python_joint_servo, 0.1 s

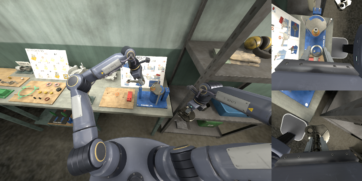R joints 72 13 63 117 142 -59 -22, 352 -333 443, 1 0 -100, 54 -84 1, 23. L joints 16 66 85 77 117 -88 -32, 513 -12 534, -2 -40 -91, -100 3 1, 41. Torso joints 555. Base. Head 4 51. Camera 50 4 998, 63 4 -78, 7 -100 0
right.servo_j([1.251, 0.225, 1.106, 2.043, 2.487, -1.031, -0.382])
right.gripper.move(0.023)
left.servo_j([0.284, 1.149, 1.488, 1.338, 2.045, -1.541, -0.553])
left.gripper.move(0.041)
torso.move(0.555)
base.move(0.000, 0.000, 0.000)
head.move(0.070, 0.889)

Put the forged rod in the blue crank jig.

right.servo_j([1.255, 0.214, 1.113, 2.038, 2.500, -1.040, -0.391])
right.gripper.move(0.000)
left.servo_j([0.128, 1.186, 1.437, 1.237, 2.017, -1.521, -0.512])
left.gripper.move(0.029)
torso.move(0.554)
